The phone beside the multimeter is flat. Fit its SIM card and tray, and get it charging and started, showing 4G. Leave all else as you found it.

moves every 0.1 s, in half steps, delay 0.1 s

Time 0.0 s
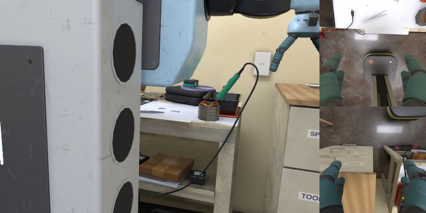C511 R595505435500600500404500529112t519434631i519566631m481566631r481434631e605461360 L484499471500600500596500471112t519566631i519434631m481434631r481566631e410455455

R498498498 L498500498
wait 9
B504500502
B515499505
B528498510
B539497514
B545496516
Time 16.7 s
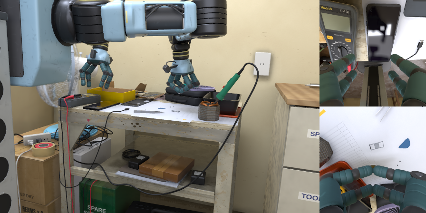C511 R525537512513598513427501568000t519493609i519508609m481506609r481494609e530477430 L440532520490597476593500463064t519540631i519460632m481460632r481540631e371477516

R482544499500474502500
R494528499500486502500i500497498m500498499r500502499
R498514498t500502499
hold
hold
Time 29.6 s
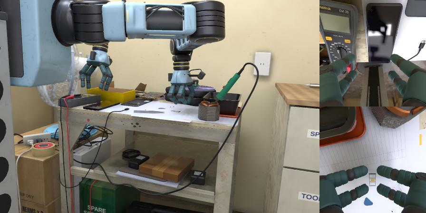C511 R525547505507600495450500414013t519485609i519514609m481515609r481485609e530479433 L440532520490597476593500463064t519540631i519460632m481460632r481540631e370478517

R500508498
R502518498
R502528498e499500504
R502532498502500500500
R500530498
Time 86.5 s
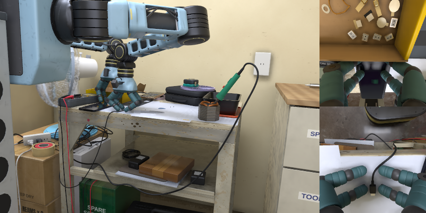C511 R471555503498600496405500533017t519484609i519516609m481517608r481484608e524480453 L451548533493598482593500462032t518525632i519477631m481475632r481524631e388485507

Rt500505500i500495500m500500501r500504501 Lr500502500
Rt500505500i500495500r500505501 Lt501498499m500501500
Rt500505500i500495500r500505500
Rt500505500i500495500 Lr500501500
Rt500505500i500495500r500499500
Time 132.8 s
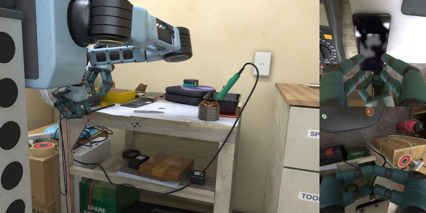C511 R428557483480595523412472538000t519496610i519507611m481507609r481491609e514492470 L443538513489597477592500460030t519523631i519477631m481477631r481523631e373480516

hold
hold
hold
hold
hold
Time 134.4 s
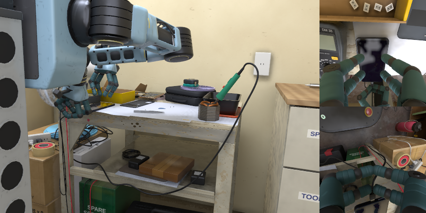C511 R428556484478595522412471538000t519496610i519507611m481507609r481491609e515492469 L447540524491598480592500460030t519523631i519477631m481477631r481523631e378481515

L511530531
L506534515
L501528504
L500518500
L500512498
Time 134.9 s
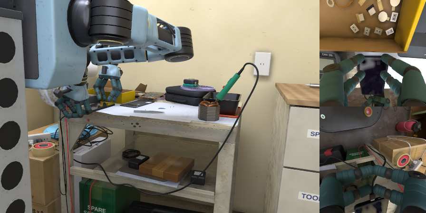C511 R428556484478595522412471538000t519496610i519507611m481507609r481491609e515492469 L450546530492598482592500460030t519523631i519477631m481477631r481523631e383484514

L500510498
R500500500 L498510498
L498510498
L498510500
L498512500
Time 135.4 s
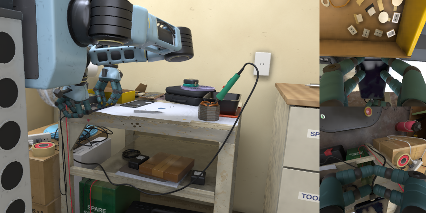C511 R428556484478595522412471538000t519496610i519507611m481507609r481491609e515492469 L450548530492598482592500460030t519523631i519477631m481477631r481523631e383485514

L498514500t499500500
hold
hold
Li500500501m500499501r500500501
hold
hold
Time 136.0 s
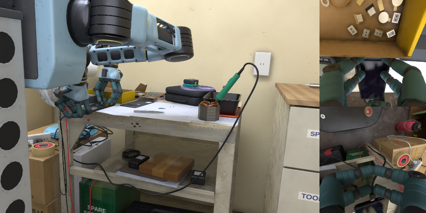C511 R428556484478595522412471538000t519496610i519507611m481507609r481491609e515492469 L450549530493598482592500460029t518523631i519477631m481477630r481523631e383485514

R500500502
Lt500501500i500499501m500499501
hold
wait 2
R500500502 Lt501500501
R501500504
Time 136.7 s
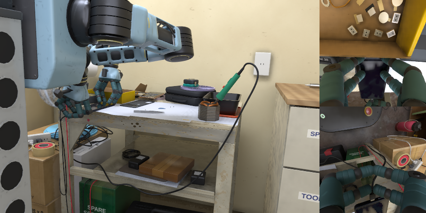C511 R428556484478595522412471538000t519496610i519507611m481507609r481491609e515492469 L450548530492598482592500460030t518523631i519477631m481477631r481523631e383485514

Lm500499501
R501500504 Lt501500500r500501501
R501500504
R503500506 Lm500499501
L498514498
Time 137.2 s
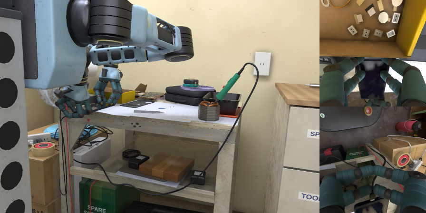C511 R428557485478595522412471538000t519496610i519507611m481507609r481491609e516492469 L450548530493598482592500460030t519523631i519477631m481477631r481523631e383485514

R503500506
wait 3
R501500506t500508494i500488490m500490493r500509493 Lt499501500i500498500
R501500508t500509492i500485488m500488491r500512491 Lr500502501
R504500510
R504500510i500485488m500488491r500512491 Lm500498501
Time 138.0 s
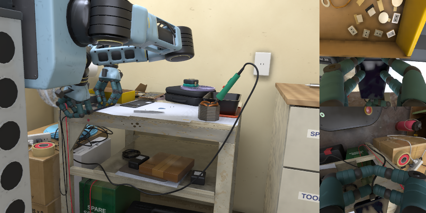C511 R429557486478595523412471538000t519496610i519506611m481507609r481491609e516492469 L450548530492598482592500460030t519523631i519477631m481477631r481523631e383485514

R504500510
R504500510
R504500510
R506500509 Lt500499500
R506500511
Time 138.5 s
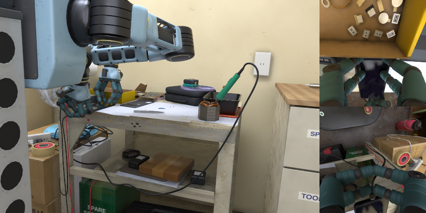C511 R429557487478595523412471538000t519496610i519506610m481507609r481491609e516492469 L450548531493598482592500460031t518524631i519476631m481477631r481523631e383485514

Li500500501
R504500512 L497514496
R504500514
R506500513
R506502511
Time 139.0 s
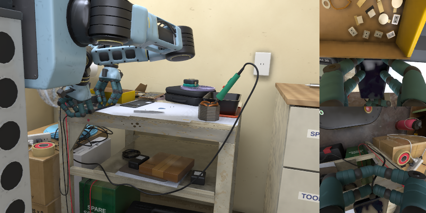C511 R429557488478595523412471538000t519496610i519506611m481507609r481491609e516492468 L450548531493598482592500460031t519523631i519476631m481477631r481523631e383485513

L497514496500500500500i500501500
L497514494m500497502
Lr500503501
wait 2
R504500510t500511490i500483484m500486487r500515487
R504500512i500482483m500485487 Lm500497501
Li500501499
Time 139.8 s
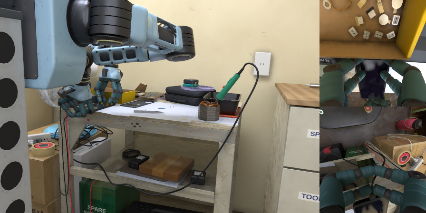C511 R430557488478595523412471538000t519497609i519506610m481507608r481491608e517492468 L450548531492598483592500460031t519523631i519476631m481477631r481523631e384485513

R506500513m500485487r500515487
hold
hold
hold
R503498506 Lm500496502
R500498500
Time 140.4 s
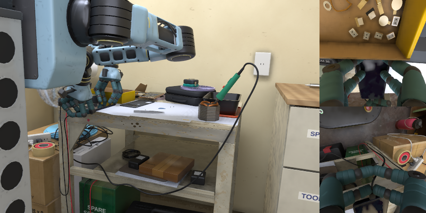C511 R430557489478595523412471538000t519497609i519506610m481506608r481491608e517492468 L450548531493598483592500460031t519523631i519476631m481477631r481523631e384485513

R497498496498500500500 L497512492i500502500
R497498492 L497508494m500496501
R496500490 L497502496
R497500492 L498496498
R497500494 L498484498
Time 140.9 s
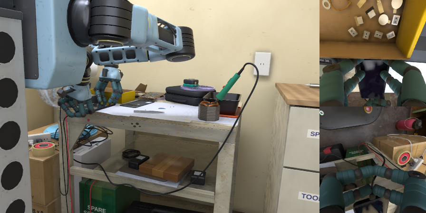C511 R429557488478595522412471538000t519497609i519506610m481506608r481491608e516492468 L450548531492598482592500460030t519523631i519477631m481476631r481523631e383485514

L498474498
L499462496i500499500m500501500r500499499
R500500502 L497456492m500503499r500498499
R503500506 L494456487
R504498510 L486462478
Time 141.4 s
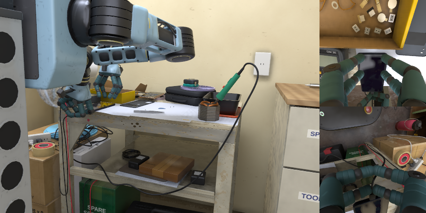C511 R429557487478595522412471538000t519497609i519506610m481506608r481491608e516492468 L450542530493598483592500460029t518523631i519477631m481475632r481524631e382482514

R506498513 L481470471
R506500515 L476478465498500500500
R506500515e506492497 L474482462
R506500513e502488500 L473484460
R504500514e502492500 L474486462498500502500
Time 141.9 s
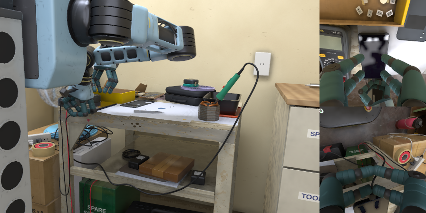C511 R431557490478595522412471538000t519497609i519506610m481506608r481491608e517492468 L446536524493598482592500460030t518523631i519477631m481477631r481524631e376479516

R504500512 L477488467
R504498510 L484492478
R503500506 L492496487498500500500
L497498494
hold
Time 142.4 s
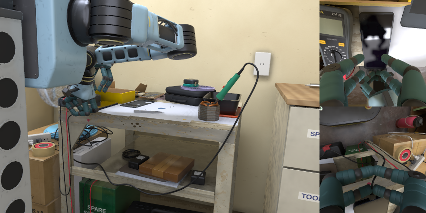C511 R432557493478595522412471538000t519497609i519506610m481506608r481491608e518490468 L442535519492598482592500460030t518523631i519477631m481477631r481524631e371478517

hold
L488480498500492500500t500495500i500505500m500505500r500495500
Rt500505494i500489489m500491492r500510492 L473458498502484500500
Rt500493498i500502496m500503498r500499498 L451436500502470500500t500495500m500505500r500495500
R497498496t500486500i500512499m500512501r500491501 L433426501504458499500t500495500i500505500m500505500r500495500e423460500
Rt500486501i500513500m500513501r500489501 L414434508504444499500t500495500i500505500m500505500r500495500e402462495
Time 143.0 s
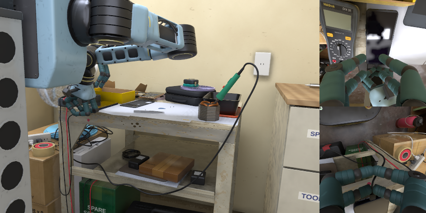C511 R432557493478595522412471538000t519495608i519506609m481507608r481491608e518490468 L439529519494598481595500468021t518518631i519481631m481481631r481519631e366475517

R497498494m500511501r500490501 L401450512504434501500t500495500m500505500r500495500
R497500494m500505500r500495500 L393466515502426502500t500495500i500505500m500505500r500495500
R497498492 L391476517502424502500t500495500i500505500m500505500r500495500
R497484492 L391482517502422502500t500495500i500505500m500505500r500495500
R499464494 L393490517502422502500t500495500i500505500m500505500r500495500
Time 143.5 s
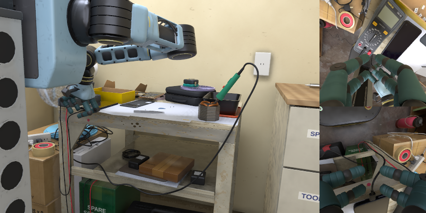C511 R431557492478595522412471538022t519481609i519519609m481520609r481480609e517490468 L419519521503599484599500515007t518511631i519487631m481488631r481513631e343470514

R503442495 L400508518500422500500t500495500i500505500m500505500r500495500
R508428497499498496500 L408528519497422496500i500505500m500505500r500495500
R522422497501492492500 L416552520495424493500t500499500i500501500m500501500r500499500
R534424497502486486500 L424570520494424491500t500495498i500507497m500506497r500494497
R546428497501484482500 L430582521494424489500i500506497m500506497r500494497
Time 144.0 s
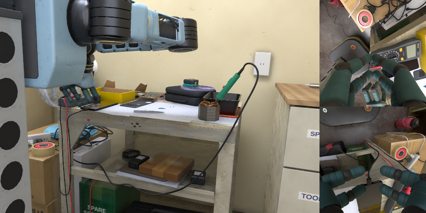C511 R433545491479595522411472537022t519481609i519519609m481519609r481480609e519485467 L398522526513598488575498566000t518506632i519492632m481493631r481507631e320473504

R555432499500482478500 L432588521492424487500
R559434499500480476500 L432590521492426485500m500505498r500495498
R561436498500480476500e518450475 L434592521492426485500
R559436499500480476500 L446598517494430485500
R557438499500480478500 L459608513495436485500
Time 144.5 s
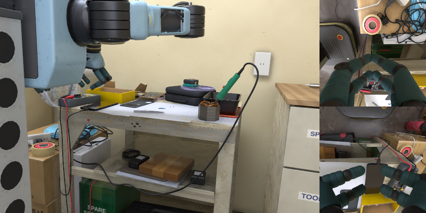C511 R444530491491597521404486524022t519481609i519519609m481519609r481480609e523474463 L384540531529596493528498596000t518505631i519492631m481494631r481506631e306481491

R553446500501484480500 L485616508497448484500t500497498
R542456499499486482500 L505620503499460484500i500505498m500504498r500496498
R528472500 L522620500501470484500e513524518
L530618497501476484500e523528529
L528614498502482486500e528528534
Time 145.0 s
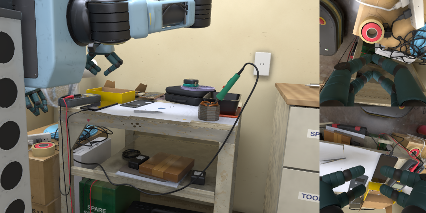C511 R454520491502598520401499513022t519481609i519519609m481519609r481480609e526468458 L381565533541591503491500600000t518505631i519492631m481494631r481506631e303486487

L522606497
L514588498503494495500i500504498
L510566496t500497499
L506538497
hold
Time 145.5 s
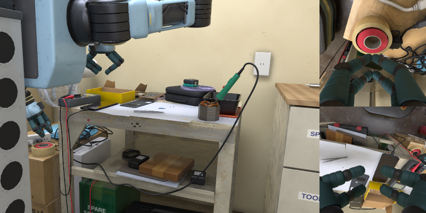C511 R454519491502598520401500512022t519481609i519519609m481519609r481480609e526468458 L385586533546588508482501598000t518505631i519492631m481494631r481506631e309493493

hold
hold
Lt500498498
Li500504498
Lt500498499m500503498r500497498
hold
R501498496 L502498500
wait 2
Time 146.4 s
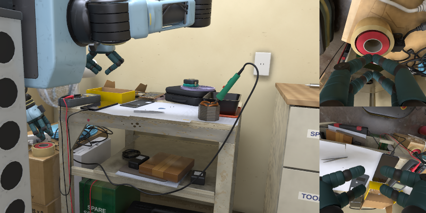C511 R454519491502598520401500512022t519481609i519519609m481519609r481480609e526468458 L385588533546588508482500598000t518505631i519493630m481494630r481507630e310493494

R502500498
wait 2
L502510498
L502524498
L502534498i500503499
L500536500
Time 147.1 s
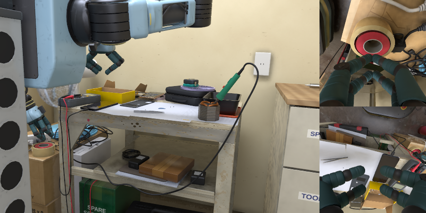C511 R455519491502598520401500512022t519481609i519519609m481519609r481480609e526468458 L386590533546588508482500598000t518505631i519493630m481494630r481507630e310494494

L500534500
L500532498
L500522490t500498499i500503498
L501510480
L500502476
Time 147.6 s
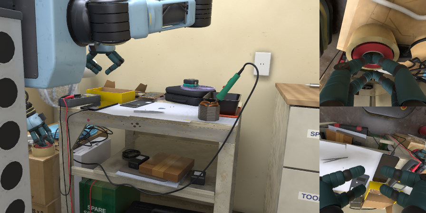C511 R455519491502598520401500512022t519481609i519519609m481519609r481480609e526468458 L386597533546588508482500598000t518505631i519492631m481494630r481507630e313498496

L500500472t500495498i500507497m500508497r500492497
L499500470t500492496i500511495m500512495r500488495
L499500470t500491496i500512495
L499500470m500512495r500488495
L500498472
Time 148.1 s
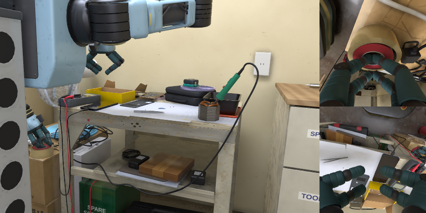C511 R455519491502598520401500512022t519481609i519519609m481519609r481480609e526468458 L386598527546588508482500598000t518505630i519494630m481494630r481506630e311497494

L499492480
L500484490
L500478500t500491496i500513494m500512494r500488494
L500476502i500513494
L502482502t500497499i500504499m500504498r500496498
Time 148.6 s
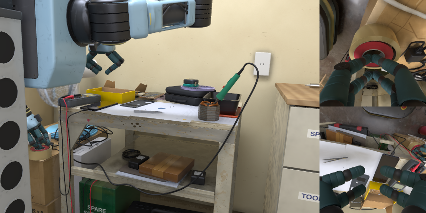C511 R455519491502598520401500512022t519481609i519519609m481519609r481480609e526468458 L385596524546588508482500598000t518505630i519493630m481494630r481506630e309496492

Lm500503499r500497499
Lt500498499i500503498
Li500504498
Lr500496498
hold
L502492502499502506500t500500499i500501499m500501498r500499498
L504478510497502521500t500509500i500493500m500492500r500508500
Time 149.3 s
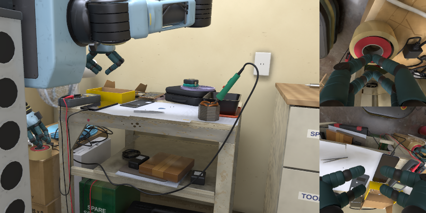C511 R455519491502598520401500512022t519481609i519519609m481519609r481480609e526468458 L386594524546588508482500598000t518505631i519493630m481494631r481506631e309496492

L505468519495500533500t500519501i500483501m500483501r500517501e528486534
L502468528493500544500t500520501i500481501m500480501r500519501
L498476539491500548500m500485500
L491488546492500550500
L488498553492500552500i500497500m500497500
